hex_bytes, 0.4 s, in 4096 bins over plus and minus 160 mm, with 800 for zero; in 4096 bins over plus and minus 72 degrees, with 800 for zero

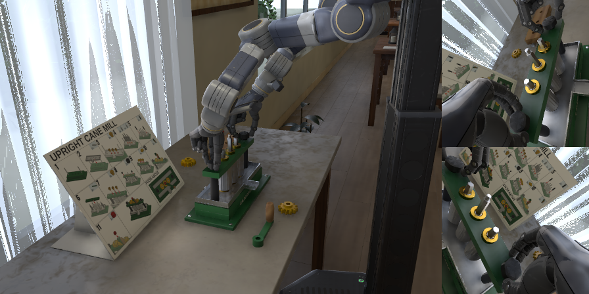R 58 450 1223, 0 100 0, -99 0 -14, 33, tips 14 23 124, 23 71 125, 6 69 125, -10 40 62, -21 40 56. L -36 450 1008, 0 100 0, 35 0 -94, 32, tips 14 -22 125, 23 -70 125, 5 -69 125, -10 -40 59, -22 -40 54. Base. Camera 622, -1 37 93, 100 3 0

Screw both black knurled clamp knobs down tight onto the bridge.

7FA7F28018007FF3E7B3081680D8028007C48008007BC7FE8017FF8357FC7F382C8037FA7FB7F27F7368AE58007C77FC80E80C80080D84780C8017F385A7FC80D84B800800800
